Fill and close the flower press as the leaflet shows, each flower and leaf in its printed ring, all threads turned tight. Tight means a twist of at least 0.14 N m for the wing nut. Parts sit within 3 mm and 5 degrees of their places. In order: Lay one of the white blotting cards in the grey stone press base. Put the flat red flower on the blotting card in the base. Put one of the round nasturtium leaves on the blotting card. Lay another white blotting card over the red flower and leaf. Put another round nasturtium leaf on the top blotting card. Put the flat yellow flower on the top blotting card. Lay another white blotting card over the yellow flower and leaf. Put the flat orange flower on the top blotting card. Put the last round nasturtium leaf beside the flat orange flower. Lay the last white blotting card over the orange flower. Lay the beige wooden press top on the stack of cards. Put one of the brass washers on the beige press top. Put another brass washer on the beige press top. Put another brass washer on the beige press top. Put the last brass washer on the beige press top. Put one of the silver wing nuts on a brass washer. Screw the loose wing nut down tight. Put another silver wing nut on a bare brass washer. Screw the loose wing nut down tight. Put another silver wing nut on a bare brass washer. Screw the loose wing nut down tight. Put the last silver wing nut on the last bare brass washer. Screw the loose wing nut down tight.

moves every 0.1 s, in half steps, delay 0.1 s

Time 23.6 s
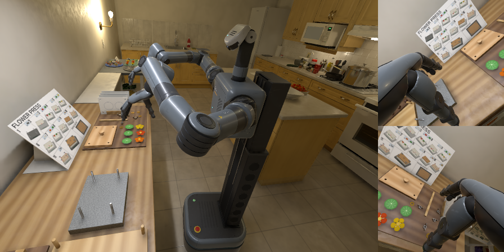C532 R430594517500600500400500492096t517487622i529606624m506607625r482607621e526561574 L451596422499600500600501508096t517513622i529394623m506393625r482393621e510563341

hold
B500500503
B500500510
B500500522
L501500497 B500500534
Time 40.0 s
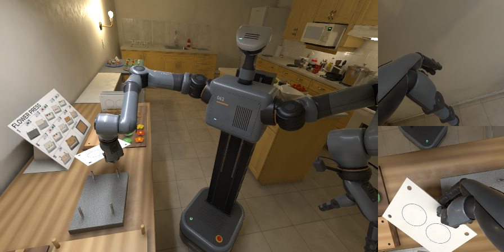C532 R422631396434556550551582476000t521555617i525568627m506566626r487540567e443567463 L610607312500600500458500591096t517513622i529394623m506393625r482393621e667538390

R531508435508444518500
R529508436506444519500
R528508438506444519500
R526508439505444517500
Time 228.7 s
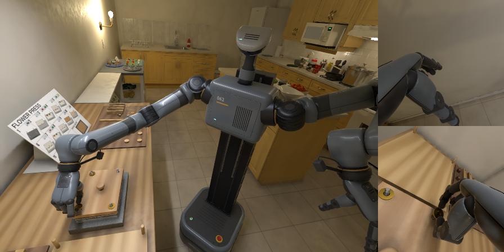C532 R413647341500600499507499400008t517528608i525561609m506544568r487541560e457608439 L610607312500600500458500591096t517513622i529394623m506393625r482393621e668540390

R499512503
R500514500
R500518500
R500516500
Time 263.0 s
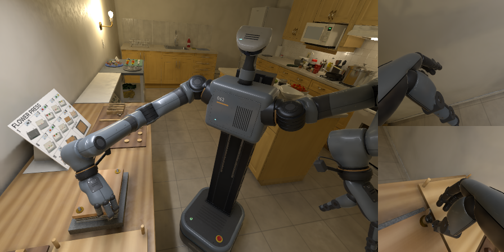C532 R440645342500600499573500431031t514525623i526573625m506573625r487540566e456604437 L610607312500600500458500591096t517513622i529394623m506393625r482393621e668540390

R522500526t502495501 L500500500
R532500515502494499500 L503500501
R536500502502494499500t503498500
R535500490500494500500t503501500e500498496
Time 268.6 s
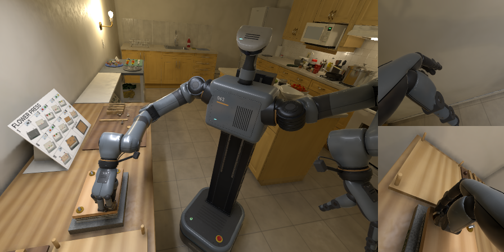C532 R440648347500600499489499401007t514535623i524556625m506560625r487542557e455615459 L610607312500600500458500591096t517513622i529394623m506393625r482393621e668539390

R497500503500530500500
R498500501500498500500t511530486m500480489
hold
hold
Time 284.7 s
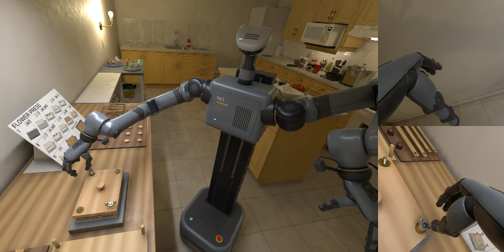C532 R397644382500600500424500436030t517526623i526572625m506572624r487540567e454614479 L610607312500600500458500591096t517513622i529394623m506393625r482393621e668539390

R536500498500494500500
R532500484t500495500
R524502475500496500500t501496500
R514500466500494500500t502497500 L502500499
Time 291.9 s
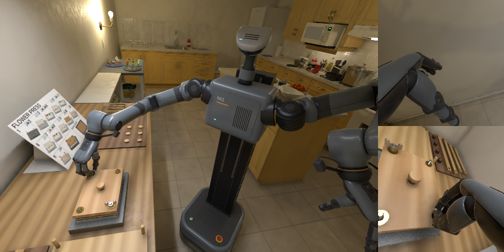C532 R406647384500600499464499407013t517531624i525561625m506562624r487540567e454611486 L610607312500600500458500591096t517513622i529394623m506393625r482393621e668539390

Rt500504500m500495500
Rt500504499i500495499m500498499
Rt501514495i499490497m500494496r500500498
Rt503524490i499485495m500489494r500500497
R500500500500506500500t503528487i499484493m500487493r500500497
R498500501500534500500t503528487i499484493m500486493r500500497
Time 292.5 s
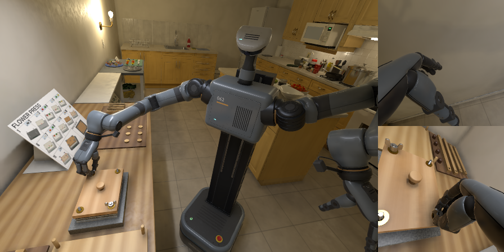C532 R406647384500600500464500407007t517535623i525560625m506559624r487540565e454611486 L610607312500600500458500591096t517513622i529394623m506393625r482393621e668539390

R498500501500564500500i499484493r500500497
R498500501500578500500t504529487m500486493r500500497
R497500499500578500500r500500497
R497500499500566500500r500500497
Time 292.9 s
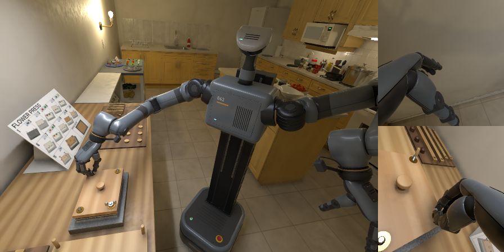C532 R406647383500600499431500427006t517536623i525559624m506559624r487540561e456615485 L610607312500600500458500591096t517513622i529394623m506393625r482393621e668539390

R498500501501554502500
R498500501503548501500
R498500501502546499500t506529486i499485494m500484492r500501499
R499500503500546500500e501506465
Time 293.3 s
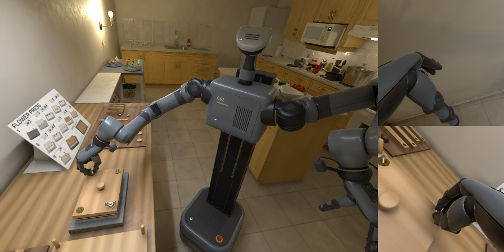C532 R406647383500600500407500463007t515535623i525558624m506560624r487540558e458620477 L610607312500600500458500591096t517513622i529394623m506393625r482393621e668539390

R499500503500544500500
R499500503500534500500t509530486i499488495r500501499
R500500504502522499500
R500500504502518499500
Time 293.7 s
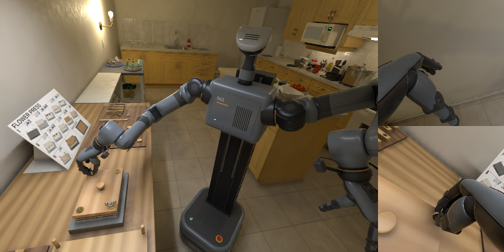C532 R406647383500600499400499492007t513535623i524556623m506560624r487541557e458621470 L610607312500600500458500591096t517513622i529394623m506393625r482393621e668539390

R500500504500516500500
R501500502500496500500
Rt511531486i499489496m500482491r500501500
hold
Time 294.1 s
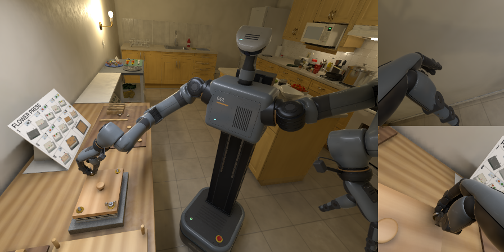C532 R406647383499600500400499498007t513535623i524556623m506561624r487542557e458622468 L610607312500600500458500591096t517513622i529394623m506393625r482393621e668539390

hold
hold
Rt508522491i499492497m500487494
R500498504t502507498i500498499m500496498
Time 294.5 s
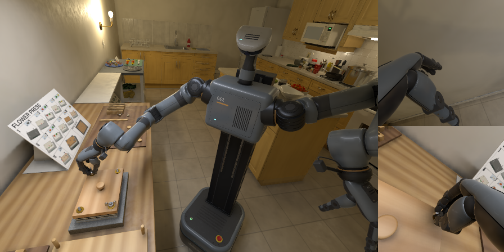C532 R406647383499600500400499496008t514534623i524557624m506561624r486543557e458621469 L610607312500600500458500591096t517513622i529394623m506393625r482393621e667539390

Rt500499500i500501500m500501500
Ri500501500m500501500
Rt500499500i500502500m500502500
Rt500498500i500502500m500502500
Rt501494500i501506500m500505500r500499502
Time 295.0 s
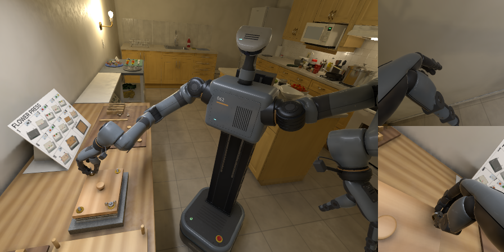C532 R406647383499600500400499497013t514532623i525560624m506564625r486543557e458621469 L610607312500600500458500591096t517513622i529394623m506393625r482393621e667539390

Rt502492500i501509500m500508500r500499505
Rt502495500i501508500m500505500r500499505
R501500497i500504500m500500499r500499505
Rt501500500r500499505
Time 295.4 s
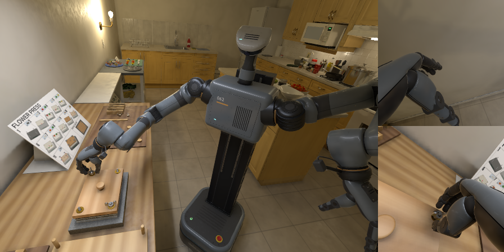C532 R406647383499600500400499497028t516525623i526569624m506571625r487542562e458621469 L610607312500600500458500591096t517513622i529394623m506393625r482393621e667539390

Rm500498500r500499504 L503500501
R500492500
R500468504
R500448515
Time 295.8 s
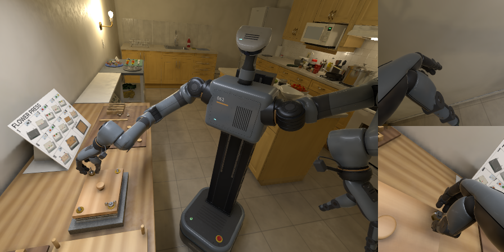C532 R406646383500600500400500496027t516525623i526569624m506568625r487540566e458621468 L610607312500600500458500591096t517513622i529394623m506393625r482393621e668539390

R498448546500496500500
R494462585500494500500 L498500501
R493484612500494500500
R490502621500494500500
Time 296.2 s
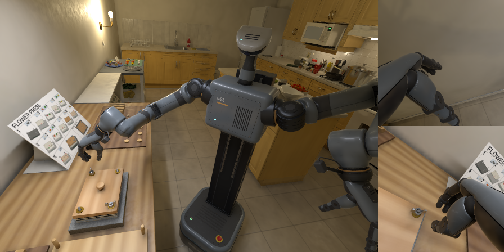C532 R405636395499600499400499493027t517525623i526569624m506568625r487540566e457619476 L610608312500600500458500591096t517513622i529394623m506393625r482393621e668539390

R491512623500492500500e535492615 L500498500
R493512622502492499500
R493510622502494499500
R494512624500494500500 L500500500
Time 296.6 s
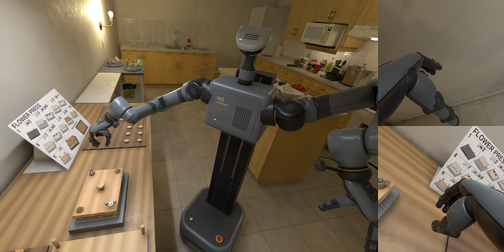C532 R404638422499600500401499488027t517525623i526569624m506568625r487540566e465619501 L610607312500600500458500591096t517513622i529394623m506393625r482393621e667540390

R494514624500494500500
R492512625502494499500
R491512623502492499500
R493512622502492499500
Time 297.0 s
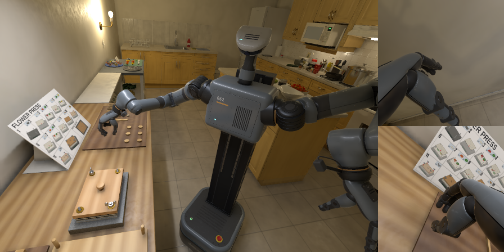C532 R402641449499600499402499483027t517525623i526569624m506568625r487540566e481619519 L610607312500600500458500591096t517513622i529394623m506393625r482393621e668540390

R493512622500494500500
R493512622500494500500
R492514625502494499500
R492514625502494499500
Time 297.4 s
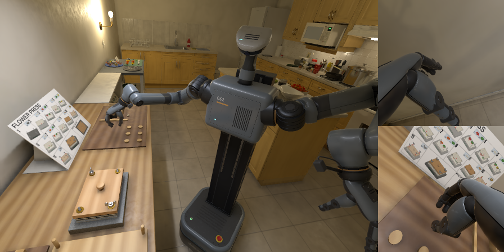C532 R401644475499600499403499477027t517525623i526569624m506568625r487540566e496618529 L610607312500600500458500591096t517513622i529394623m506393625r482393621e668540390

R491512623500494500500
R493512622500492500500
R494512624500492500500
R494512624500494500500
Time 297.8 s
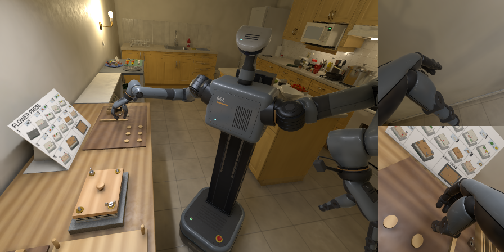C532 R399646501500600499404500471027t517525623i526569624m506568625r487540566e506614534 L610607312500600500458500591096t517513622i529394623m506393625r482393621e668540390

R493512622502494499500
R493512622502494499500
R491512619500494500500
R492516610500494500500
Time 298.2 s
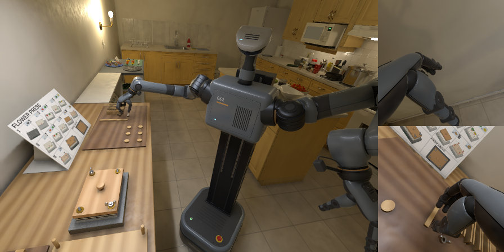C532 R397649528500600499406500467027t517525623i526569624m506568625r487540566e509610537 L610607312500600500458500591096t517513622i529394623m506393625r482393621e668540390

R495528576
R499536539503498501500
R501524513
R501508502
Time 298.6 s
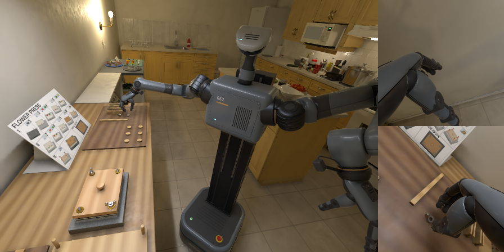C532 R396655542500600499407500464027t517525623i526569624m506568625r487540566e506610537 L610607312500600500458500591096t517513622i529394623m506393625r482393621e667540390

R499500498
R499500498500500500500
hold
hold
R498514501500498500500
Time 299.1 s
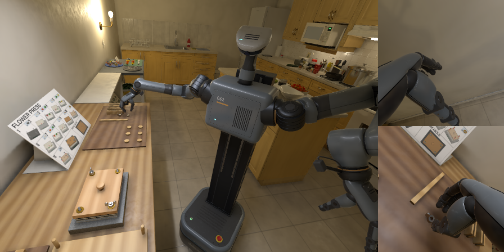C532 R396655542500600500407500464027t517525623i526569624m506568625r487540566e506610536 L610607312500600500458500591096t517513622i529394623m506393625r482393621e668540390

R498530501500496500500
R498536501
R498536501
R500528500
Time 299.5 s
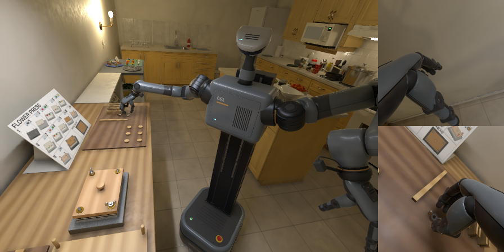C532 R396660542500600500407500463027t517525623i526569624m506568625r487540566e505612535 L610607312500600500458500591096t517513622i529394623m506393625r482393621e668540390

R500518500
R502508499
hold
R500500500
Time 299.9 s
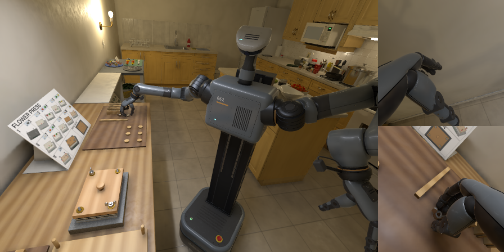C532 R396665542500600500407500463027t517525623i526569624m506568625r487540566e504613534 L610607312500600500458500591096t517513622i529394623m506393625r482393621e668540390

hold
Rt500502500i500498500m500497500
Rt500504500i500496500m500495500
Rm500495500
Rt500503500i500496500m500495500
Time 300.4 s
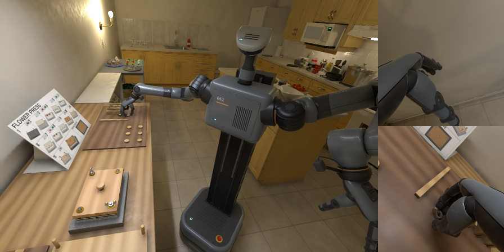C532 R396665542500600500407500463021t517528623i525566624m506565625r487540566e504613534 L610607312500600500458500591096t517513622i529394623m506393625r482393621e668540390

Rt500503500i500496500m500495500
Rt500503500i500496500m500495500
Rt500503500i500496500m500495500
Rt500503500i500496500m500495500
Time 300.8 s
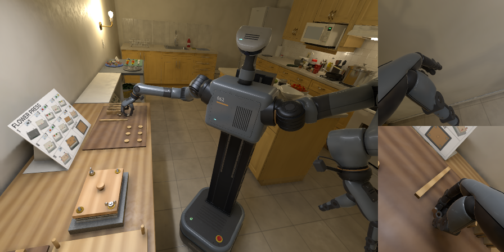C532 R396665542500600500407500463012t517531623i525562624m506559625r487540566e504613534 L610607312500600500458500591096t517513622i529394623m506393625r482393621e668540390

Rt500499500i500496500m500494500
Rt500503500i500499500m500499499
Rt501508498i500498499m500499498r500500498
Rt501513496i500497498m500498497r500500497
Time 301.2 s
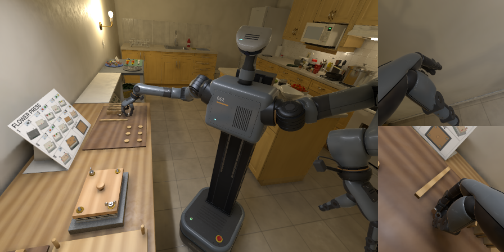C532 R396665542500600500407500463010t517531624i525560625m506555625r487540566e504613534 L610607312500600500458500591096t517513622i529394623m506393625r482393621e668540390

Ri500495498m500496498r500500497
Rt501510497i499493498m500495498r500500497
Ri499492498r500500497
Rr500500497
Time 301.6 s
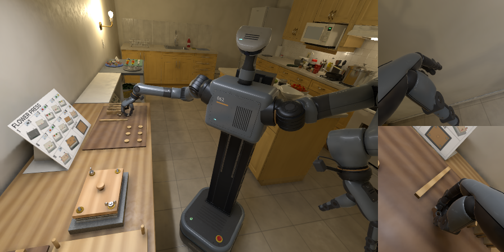C532 R396665542500600500407500463007t517534623i525561625m506555624r487540562e504613534 L610607312500600500458500591096t517513622i529394623m506393625r482393621e668540390

Rm500496499r500500497
R501496497
R501474493r500501498e506486508
R502452480500498500500e510480513
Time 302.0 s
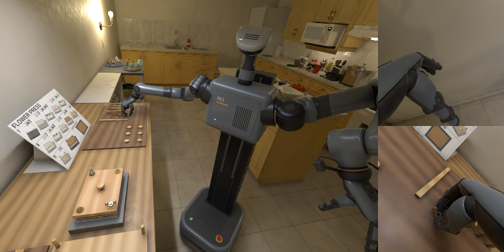C532 R396664542500600500407500463007t517534623i525560625m506555624r487541559e504613534 L610607312500600500458500591096t517513622i529394623m506393625r482393621e668540390

R506454441
R509468403500496500500r500501499
R511478382
R509482377500496500500
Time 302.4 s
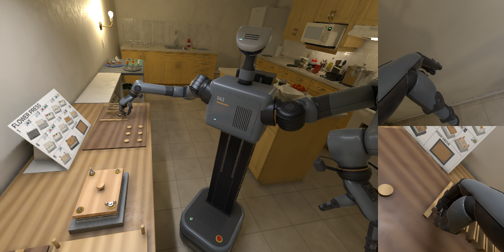C532 R397655527500600500408500461007t517534623i525560625m506555624r487542557e508611536 L610607312500600500458500591096t517513622i529394623m506393625r482393621e667540390

R509486377498496501500
R512486378498496501500
R512486378499496498500
R512484378499496498500
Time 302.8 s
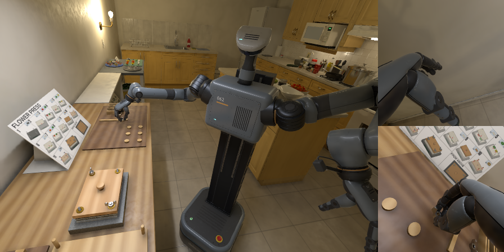C532 R400652500499600500409499458007t517534623i525560625m506555624r487542557e508614535 L610607312500600500458500591096t517513622i529394623m506393625r482393621e668540390

R512484378498496501500
R512484378498496501500
R512484378500496500500
R510484379500496500500
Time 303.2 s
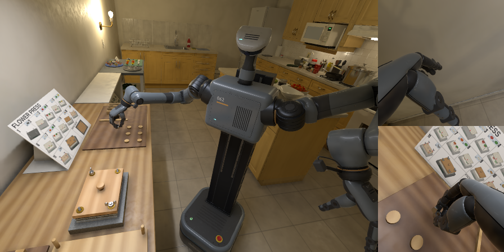C532 R402649474499600499410499456007t517534623i525560625m506555624r487542557e502617531 L610607312500600500458500591096t517513622i529394623m506393625r482393621e668540390

R512484378499496498500
R512484378499496498500
R512484378500494500500e433500459
R512484378e430498451
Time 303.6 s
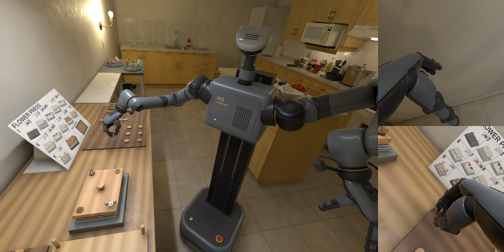C532 R405645448500600500411500454007t517534623i525560625m506555624r487542557e489619524 L610607312500600500458500591096t517513622i529394623m506393625r482393621e668540390

R512486378498496501500
R512486378498496501500
R512484378498496501500
R512482378498496501500
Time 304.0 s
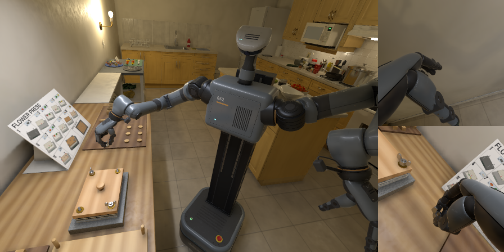C532 R407642422500600500413500451007t517534623i525560625m506555624r487542557e474619512 L610607312500600500458500591096t517513622i529394623m506393625r482393621e667539390

R510484379500496500500
R510484379499496498500
R512484378497496499500
R513484377498496501500
